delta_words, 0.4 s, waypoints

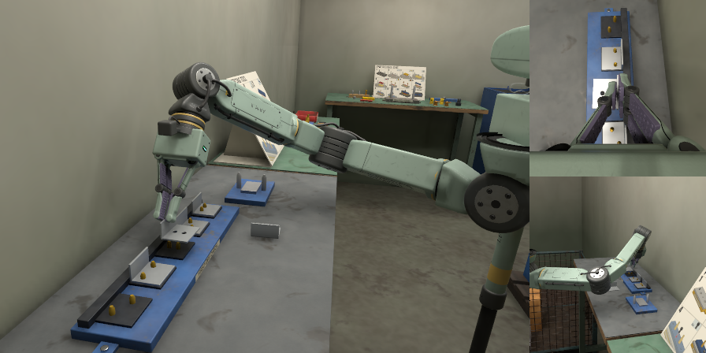R -157 277 619, -12 82 -56, -97 1 22, 2. Camera 364, 1 32 95, 100 -3 0

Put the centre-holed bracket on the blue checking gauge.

R left 13 down 13 away 3 tipaway 1 ccw 2 close 2
